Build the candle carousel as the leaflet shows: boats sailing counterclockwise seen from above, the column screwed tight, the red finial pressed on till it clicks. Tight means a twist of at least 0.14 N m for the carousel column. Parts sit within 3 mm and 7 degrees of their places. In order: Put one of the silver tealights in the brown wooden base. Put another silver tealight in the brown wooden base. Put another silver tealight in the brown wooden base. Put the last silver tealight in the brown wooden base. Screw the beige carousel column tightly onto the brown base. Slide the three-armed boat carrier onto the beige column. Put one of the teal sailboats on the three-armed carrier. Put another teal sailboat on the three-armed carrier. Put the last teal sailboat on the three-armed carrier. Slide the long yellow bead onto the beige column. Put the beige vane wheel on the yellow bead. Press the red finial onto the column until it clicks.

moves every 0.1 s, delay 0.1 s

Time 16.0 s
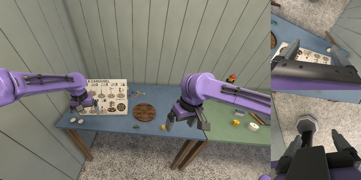C537 R545596315500600500597500522094e620556280 L431611343500600500402500478094e427520267 E488537

hold
L500495500
L500487500
L500476500
L500467500
L500466500
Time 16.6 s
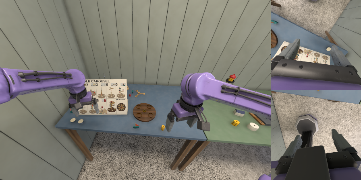C537 R545596315500600500597500522094e620556280 L431606343500600500402500478094e427519265 E488537

L500471500
L500481500
L500491500
hold
hold
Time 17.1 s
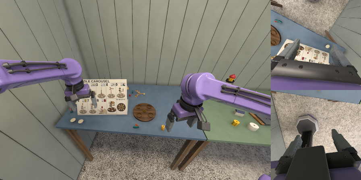C537 R545596315500600500597500522094e620556280 L431597343500600500402500478094e427517262 E488537

hold
R500497500 L500497500
R500490500e500491500 L500490500e499491500
R500481500e500481500 L500481500e499482499
R500473499e500474500 L500473500e500475499
R500471499e500473500 L500471499e500474499
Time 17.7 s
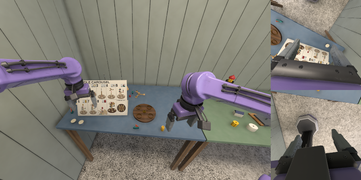C537 R545596315500600500597500522094e620557279 L431596343500600500402500478094e427518262 E488537

R500473499e500474500 L500473499e500474500
R500481500e501478500 L500480500e500476501
hold
hold
hold
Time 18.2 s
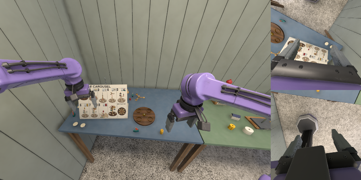C537 R545597315500600500597500522094e620557280 L431597343500600500402500478094e427517262 E488537

hold
hold
R500499500
B503500498
B511500492
B521500484
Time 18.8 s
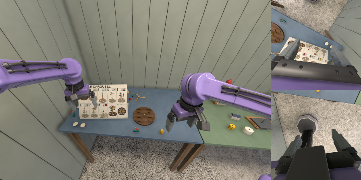C537 R545596315500600500597500522094e620557280 L431596343500600500402500478094e427517263 E488537

B531499476
B540499469
L501502504 B549498464
B556498459
R501500501 B561498455
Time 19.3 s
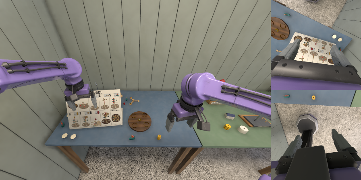C537 R545596315500600500597500522094e620557280 L431596343500600500402500478094e427517263 E488537

B565497452
B568497448
B570497448
B570497449
B568497449
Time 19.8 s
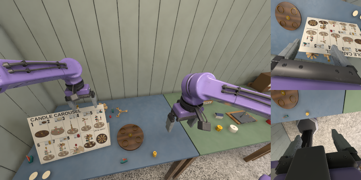C537 R545596315500600500597500522094e620557280 L432596343500600500402500478094e428517262 E488537

B565497452
B560497456
B554498460
B547498466
B538499472
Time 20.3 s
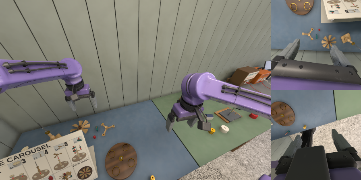C537 R545596314500600500597500522094e620557279 L432597342500600500402500478094e428517262 E488537

B529499479
B519499487
R499499497 L499498496 B509499494
hold
hold
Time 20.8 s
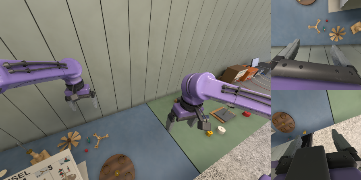C537 R545596314500600500597500522094e620556278 L432597342500600500402500478094e427517261 E488537

hold
hold
hold
B500500500 E504501
E522506
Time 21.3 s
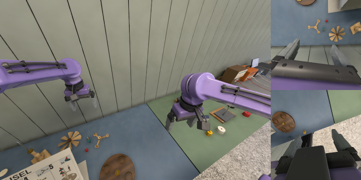C537 R545596315500600500597500522094e620556280 L431596342500600500402500478094e427517262 E488537

E550513
E584522
E614530
E637537
E649540
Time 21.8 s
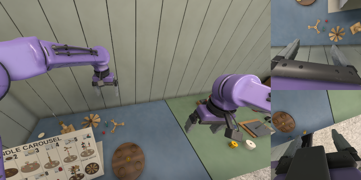C542 R567595298500600500600500493094e629555243 L467595358500600500400500507094e439516282 E504542

E651540
E640537
E619532
E588524
E553514
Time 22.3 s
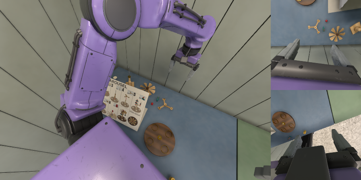C553 R594591235500600500567500426094e601551153 L563591348500600500433500574094e491512312 E548553

hold
hold
hold
hold
hold
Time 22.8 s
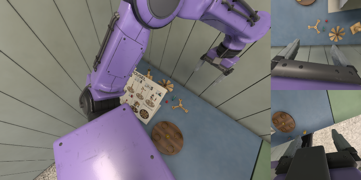C556 R593591218500600500553500415094e584551136 L582591335500600500448500585094e505511312 E559556

hold
L492503509500504501497
L483506519499508502492
L471511532498514503500
L463514541498518504495
L458516548498521504500
L456516550499522505495
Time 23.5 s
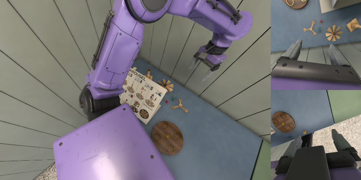C556 R593591218500600500553500415094e584551136 L574594344497600499460500592081e500512319 E559556

L456517550499523505500
L456517549500523505496
L456517550500522505500e475512530
L455516551500522505496
L455516551500522506500
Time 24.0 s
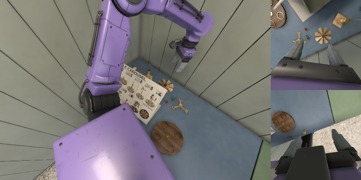C556 R593591218500600500553500415094e584551136 L555601366490599499494500600072e490515333 E559556

L455517551501522506497
L456517551502522505500
L456516551502522505500e476517521
L457516551502522505500e475519521
L456516551503522505497e475520519
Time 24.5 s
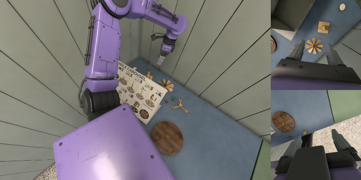C556 R593591218500600500553500415094e584551136 L535609388483598505527500596065e479522343 E559556

L458516550503522504500e476519517
L461514548503520504500e478519514
L466512542503518504500e481517512
L470512537503516503500
L470515537503516503500
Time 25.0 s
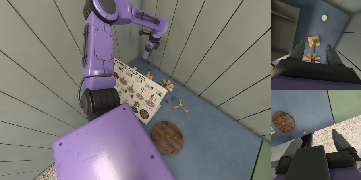C556 R593591218500600500553500415094e584551136 L517615409479597513556501583062e469531351 E559556

L468521540504517503500
L466528542504517503500
L468535540504517502500e484530513
L472541535503515502500
L477545530503513501500
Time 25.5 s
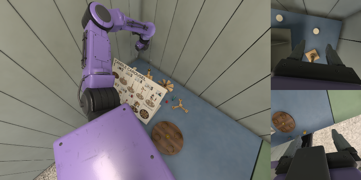C556 R593591218500600500553500415094e584551136 L503626426480595523575501566062e462541356 E559556

L482548524503510501500
L487550518503507501500
L491552512502505500500
L495551508
L498546505
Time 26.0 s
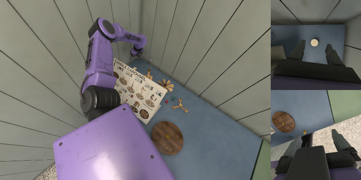C556 R593591218500600500553500415094e584551136 L495647436481594528584501554062e464554360 E559556

L500537502
L502523500
L502510500501500500500
hold
hold
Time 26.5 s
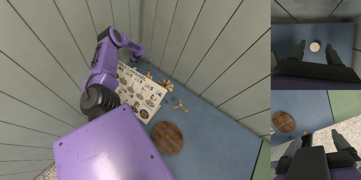C556 R593591218500600500553500415094e584551136 L494662437482594529585500553062e469561362 E559556

hold
L501506498
L502513497
L502521496e505512501
L502524498
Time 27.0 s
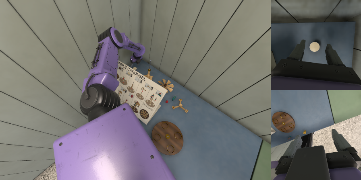C556 R593591218500600500553500415094e584551136 L494663436482594529585501553062e470562362 E559556

L500524499
L500520499
L500512500
hold
hold
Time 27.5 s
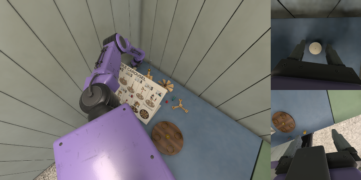C556 R593591218500600500553500415094e584551136 L495673436481594529585501553062e473568363 E559556

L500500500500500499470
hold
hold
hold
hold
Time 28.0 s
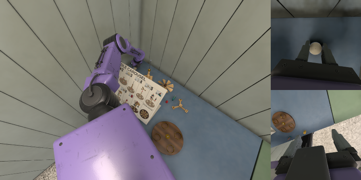C556 R593591218500600500553500415094e584551136 L495673436482594529585500553037e473568363 E559556

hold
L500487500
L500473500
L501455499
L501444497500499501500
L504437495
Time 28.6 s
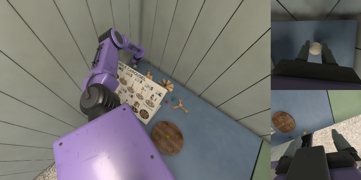C556 R593591218500600500553500415094e584551136 L495663436483594529585499553038e470563362 E559556

L506435492500497501500e477468491
L510435489500496501505
L513436485499495501500
L518439481499493501500
L522442476499491501500
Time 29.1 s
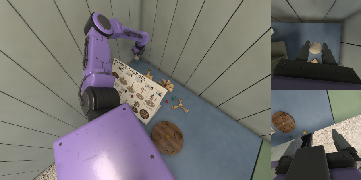C556 R593590218500600500553500415094e584551136 L499634431481594529583499556037e461548358 E559556

L528448470499489500500
L533453465499488500500e516468485
L537462460499486500500e522471485
L540469458499485501500e528474485
L538479460499486501500e530479486
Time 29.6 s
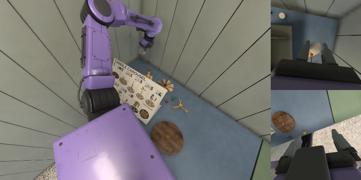C556 R593591218500600500553500415094e584551136 L512614418477594525571499570037e466533352 E559556

L536486462499487501500e530483487
L534491463500487500500e529486487
L534494460500487500500
L535498454500485500500
L537500448499483500500
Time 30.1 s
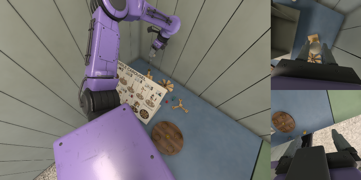C556 R593591218500600500553500415094e584551136 L528608400471594520556499583037e478525346 E559556

L536505444499481500500
L533509441499481500500e531493481
L528514440499481500500e527494482
L523518439499480500500e525496482
L518523439500480499500
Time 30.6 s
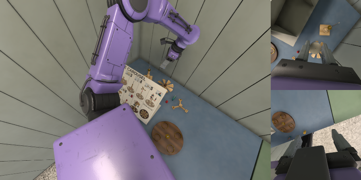C556 R593591218500600500553500415094e584551136 L542611376467594511530500595037e493521337 E559556

L515527438500481500500
L512529439499481500500
L509532439499481500500
L504535441499482499500
L501537442499483499500
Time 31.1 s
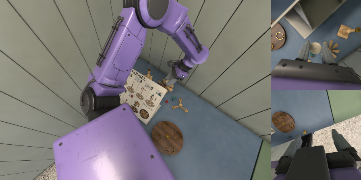C556 R593591218500600500553500415094e584551136 L548624349465594501501499600037e504520329 E559556

L499537443499483499500e519506489
L498538444500483500500e520509489
L498538444500483500500e522511488
L498539444500483500500
L498539444499483499500
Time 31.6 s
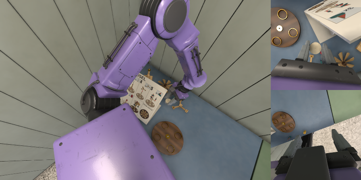C556 R593591218500600500553500415094e584551136 L548640324466594492475499597037e514523322 E559556

L497539444499483499500
L497538445499483499500
L498537448500484499500
L499534460500488499500
L500529474500492499500
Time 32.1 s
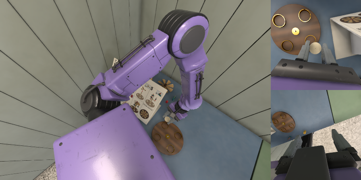C556 R593591218500600500553500415094e584551136 L547657300470594484452499588037e525530315 E559556

L500518487
hold
hold
hold
hold
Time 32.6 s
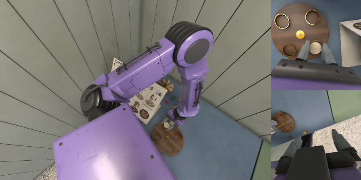C556 R593591218500600500553500415094e584551136 L547664295471594482447500585037e529535312 E559556

L498506503
L497511504
L496515504
L498514502
L499509501
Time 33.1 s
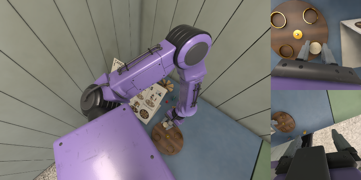C556 R593591218500600500553500415094e584551136 L546667296471594482448500585037e530537313 E559556

L500505500
hold
hold
hold
L500497501
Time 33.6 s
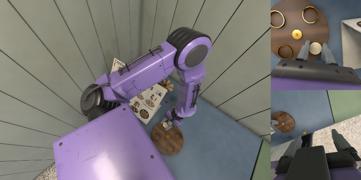C556 R593591218500600500553500415094e584551136 L546668296471594482447500585037e531539313 E559556

L500492501
L500487500
L500485500
L500489500
hold
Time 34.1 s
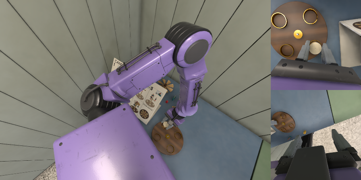C556 R593591218500600500553500415094e584551136 L546664296471594482448500585037e530536313 E559556

hold
L500500500
hold
hold
L499506499
L499512499
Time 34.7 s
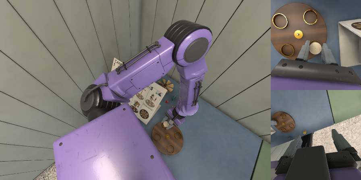C556 R593591218500600500553500415094e584551136 L546664296471594482448500585037e529535313 E559556

L500515499
L500514500
hold
L500504500
hold
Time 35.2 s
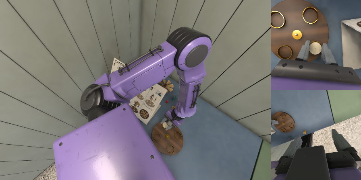C556 R593591218500600500553500415094e584551136 L546668296471594482448500585037e531539313 E559556

hold
hold
L500497500
L500491500
L500486500
L499485500
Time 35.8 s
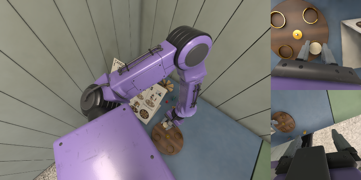C556 R593591218500600500553500415094e584551136 L546667296471594482448500585037e531538313 E559556

L500490500
hold
hold
hold
hold
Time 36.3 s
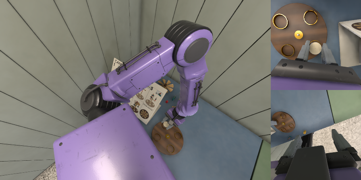C556 R593591218500600500553500415094e584551136 L546664296471594482448500585037e529535313 E559556

hold
L499505500
L499511500
L499515500
L500514500
L500509500
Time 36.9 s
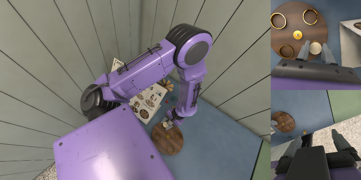C556 R593591218500600500553500415094e584551136 L546667296471594482448500585037e530537313 E559556

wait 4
L500500500
hold
hold
hold
L500500500500500500513
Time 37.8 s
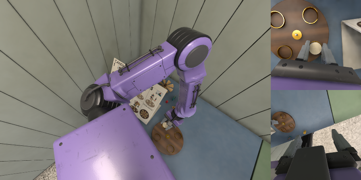C556 R593591218500600500553500415094e584551136 L546668296471594482448500585037e531539313 E559556

hold
hold
hold
L500496500
L499485499
L495472493499498501505
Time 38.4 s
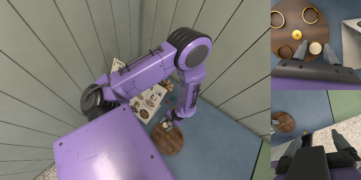C556 R593591218500600500553500415094e584551136 L546668296471594482448500585050e531539313 E559556

L488460481498495504500
L482453468496491506500
L478450461495489507500
L479452461494489507500
L482461468495492506500
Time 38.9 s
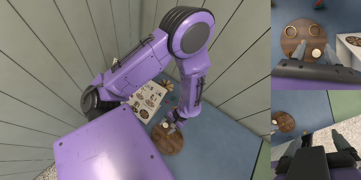C556 R593591218500600500553500415094e584551136 L541652287468592476440500580055e523526311 E559556

L487472477496494505500
L493485488
L497494495
hold
hold
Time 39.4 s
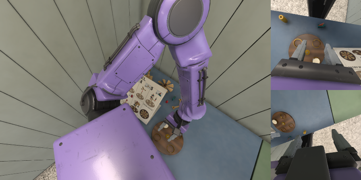C556 R593591218500600500553500415094e584551136 L536640277465589469434500575055e516518310 E559556

hold
B500500503
B498500514
B496500531
B494500549
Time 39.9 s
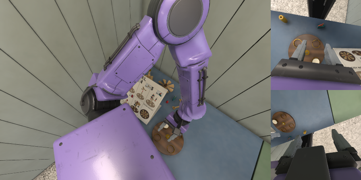C556 R593591218500600500553500415094e584551136 L536640277465588469434500575055e516519310 E559556

R498499502 B492500561
R499499503 B491499566
B491500564
R500500500 L499500500 B492500556
B494500543
